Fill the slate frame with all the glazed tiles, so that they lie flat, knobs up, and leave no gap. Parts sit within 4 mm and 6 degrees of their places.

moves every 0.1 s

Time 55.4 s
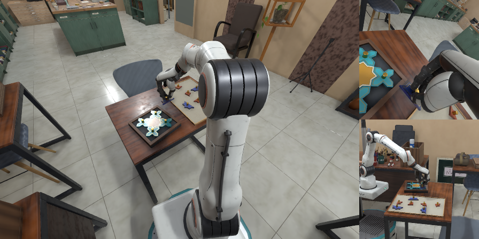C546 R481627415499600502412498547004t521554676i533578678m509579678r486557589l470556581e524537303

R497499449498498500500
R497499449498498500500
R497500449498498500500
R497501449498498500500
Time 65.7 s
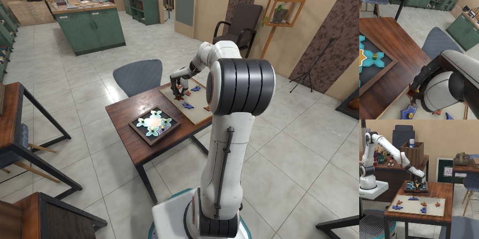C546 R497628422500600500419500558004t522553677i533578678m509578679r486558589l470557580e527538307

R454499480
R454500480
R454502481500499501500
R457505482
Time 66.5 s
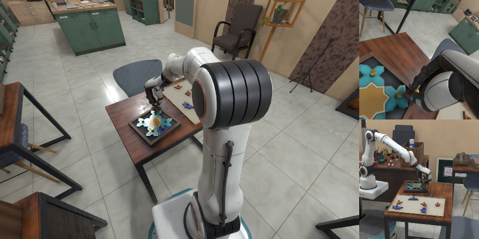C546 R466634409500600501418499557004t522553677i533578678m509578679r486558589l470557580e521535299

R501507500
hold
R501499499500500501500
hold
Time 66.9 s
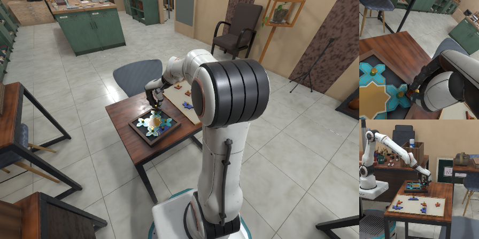C546 R466636409499600501418498557004t522553677i533578678m509578679r486558589l470557580e520536300

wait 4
R501499500
hold
hold
hold
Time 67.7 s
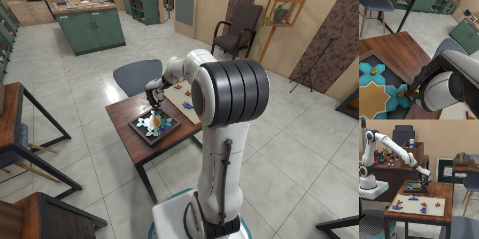C546 R466636409498600501418498557004t522553677i533578678m509578679r486558589l470557580e521536300

R500499500501495500500
R499500500501490501500
R500501500500492501500
R500502499500497500500
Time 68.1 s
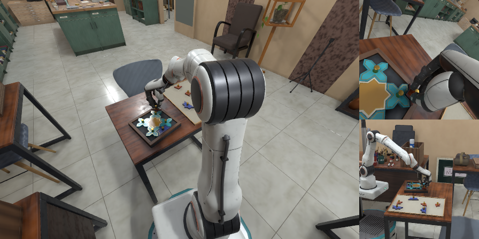C546 R466637409498600502413497549004t522553677i533578678m509578679r486558589l470557580e520537303

R501501499
R501502498
R501504498
R500505499
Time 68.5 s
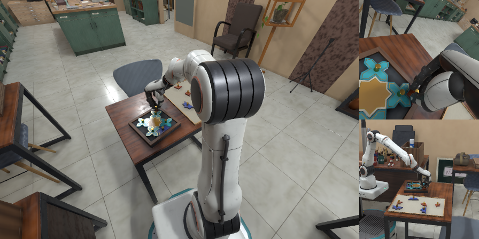C546 R466639409498600502413497549004t522553677i533578678m509578679r486558589l470557580e520537303

R500504500
R500502500
R501501499
R501500499
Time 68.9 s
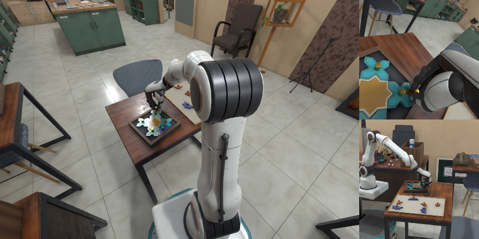C546 R466640409498600502413497549003t521553677i533578678m509578679r486558589l470557580e520537304

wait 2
Rt499501500i500499500
Rt499500500i500500501m500500501
Rt500499500i500501500m500501500
Rt500498500i500502500m500502500
Rt500497499i500503499m500503499
Rt500497500i500503500m500504500
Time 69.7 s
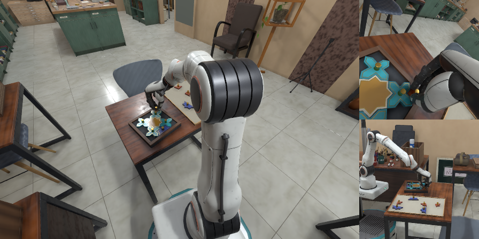C546 R466640409498600502413497549008t521551677i534580679m509580679r486558589l470557580e520537304

Rt500493500i500508500m500509500r500500502l500499502
Rt500495500m500507500r500500503
Rt500497500m500504499l500500502
Ri500501500r500500502l501500502
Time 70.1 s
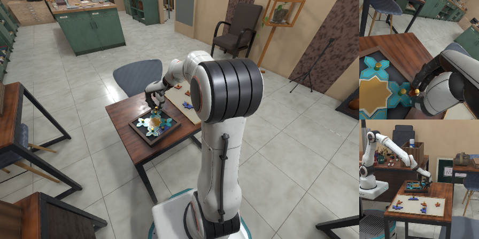C546 R466640409498600502413497549021t521545677i534588679m509588678r486558592l469556582e520537304

R500494499r500499502
R500486499l501499502
R506480504500504500500
R516479514500511500500
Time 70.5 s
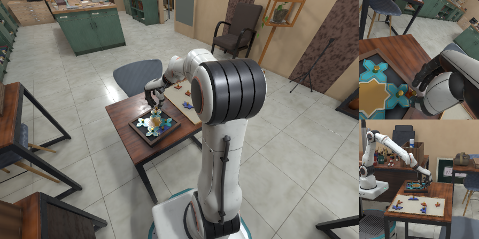C546 R467635410498600502414497551021t521545677i534587678m509587678r486557594l470555585e521536302

R527482524500516500500
R534489529499517500500
R537494533499518499500
R538498535500518499500
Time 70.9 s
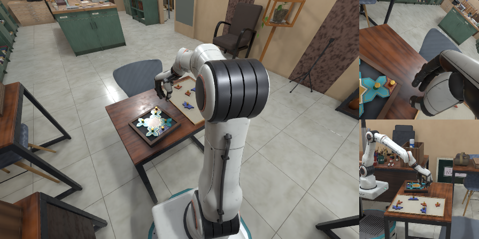C546 R480630422498600501429498571021t521545677i534587678m509587678r486557594l470555585e522537304

R539498535501518499500
R539499535501517499500
R539499535501517499500
R539500535501518499500
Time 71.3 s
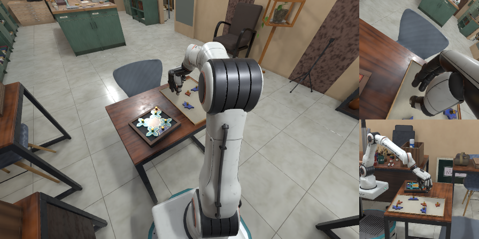C546 R496630438499600500450499587021t521545677i534587678m509587678r486557594l470555585e525540312

R538499535501518499500
R538499535501517499500
R538500534501517498500
R539501535501518498500
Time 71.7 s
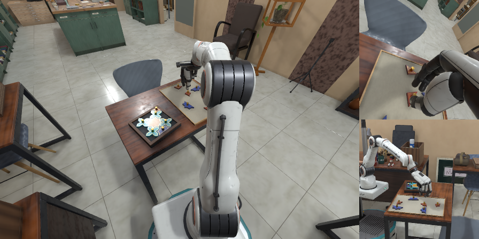C546 R513630453499600500475500597021t521545677i534587678m509587678r486557594l470555585e527545321

R536502533501517499500
R534505531501517499500
R528508526501516499500
R521512519501515499500
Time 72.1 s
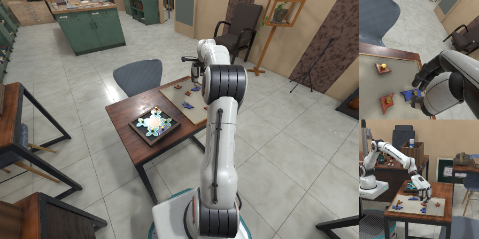C546 R527632467499600499500501600021t521545677i534587678m509587678r486557594l470555585e529553332

R512512511501511498500
R504509504501506498500
R500504500
hold
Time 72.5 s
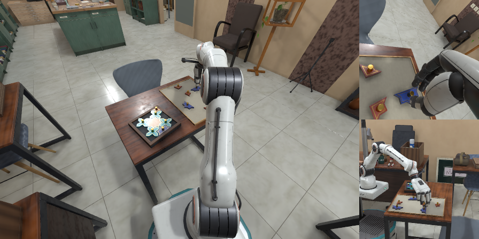C546 R530636470500600500511500599021t521545677i534587678m509587678r486557594l470555585e529555335

hold
hold
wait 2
R499499498
hold
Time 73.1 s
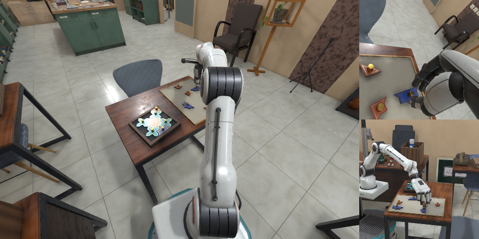C546 R530637470500600500511500599021t521545677i534587678m509587678r486557594l470555585e529555334

hold
hold
R499505500
R499511500
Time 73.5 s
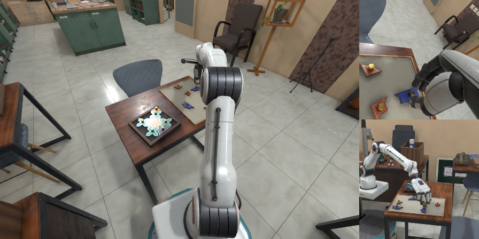C546 R530637470500600500511500599021t521545677i534587678m509587678r486557594l470555585e529555335

R499514499
R500511499
R500506499
hold
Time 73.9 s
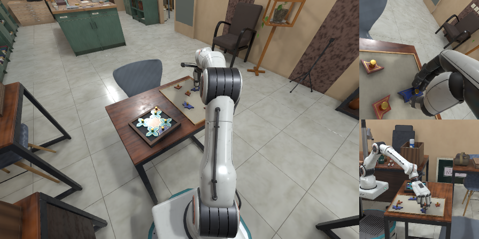C546 R530643470500600500511500599021t521545677i534587678m509587678r486557594l470555585e529556335

hold
R500499499t500503500i500496500m500498500
Rt500505500i500494500m500495500
Rt500505500i500493499
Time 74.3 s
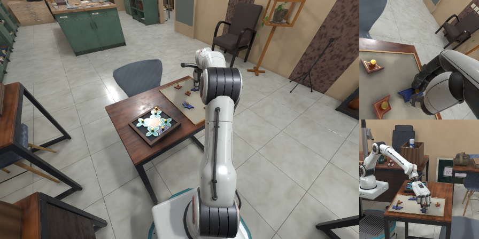C546 R530643470500600500511500599014t521549677i534583679m509584678r486557594l470555585e529556335

Rt500505500i500493499m500495500
Rt500505500i500494500m500495500
Rt500505500m500495500
Rt500505500i500495500m500495500
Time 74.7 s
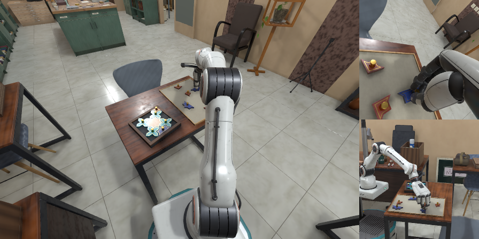C546 R530643470500600500511500599004t521553677i534577679m509579678r486557594l470555585e529556335

Rt500503499i499498499m500499499r500500499l500501499
R500498499r500501497l500501498
R500490499i499500499l500501497
R498479497r500501497l500500497
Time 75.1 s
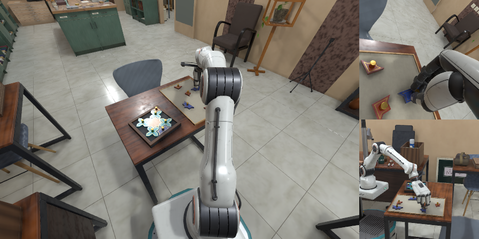C546 R530640470500600500511500599004t521554677i533577678m509580678r486558591l470556582e529556335

R491470491500499500500
R482468483
R473474474501499500500
R465483467500498500500
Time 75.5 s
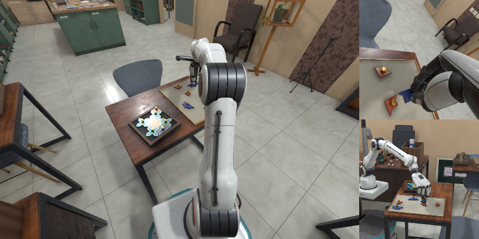C546 R521629461500600501509499600004t521554677i534578678m509580678r486558590l469556581e526549327

R463491464
R462495464500499500500
R462498463500498500500
R461499463
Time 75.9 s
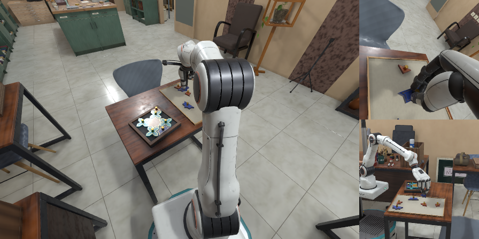C546 R505627446500600502507498600004t521554677i534578678m509580678r486558590l469556581e522541313

R462499464
R463499464499499500500
R463499463499498500500
R461499463
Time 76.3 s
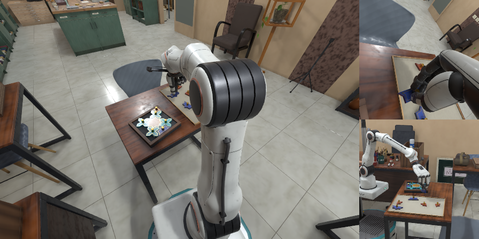C546 R489627430501600503505497600004t521554677i534578678m509580678r486558590l469556581e520536301

R462499464499498500500
R463500464
R462500463499498501500
R462500464
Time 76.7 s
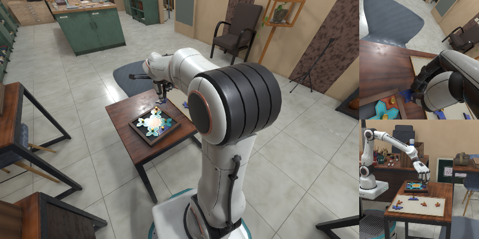C546 R472627414501600503503497600004t521554677i534578678m509580678r486558590l469556581e519534291

R462501463499499500500
R463502464499498500500
R464505466
R469509471499498501500
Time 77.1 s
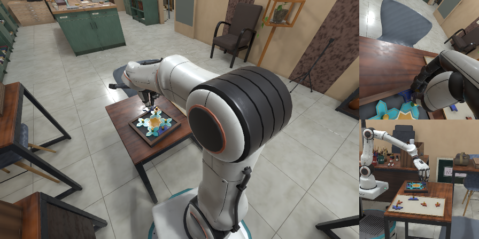C546 R457629400501600503501497600004t521554677i534578678m509580678r486558590l469556581e519533286

R481515482
R492519491
R498515497
R500508499
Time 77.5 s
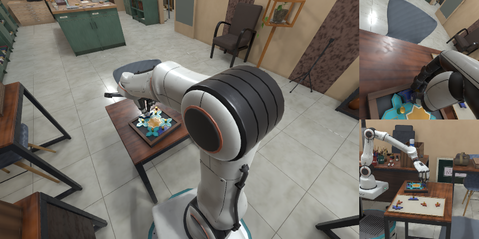C546 R453636396501600503500497600004t521554677i534578678m509580678r486558590l469556581e518533286

R501501501500499500500
R501499500
hold
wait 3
R501499500
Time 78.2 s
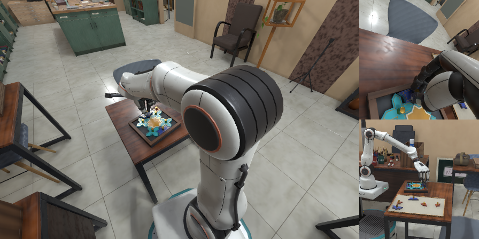C546 R453636396501600503499497600004t521554677i534578678m509580678r486558590l469556581e517533287

R502499501
hold
hold
hold
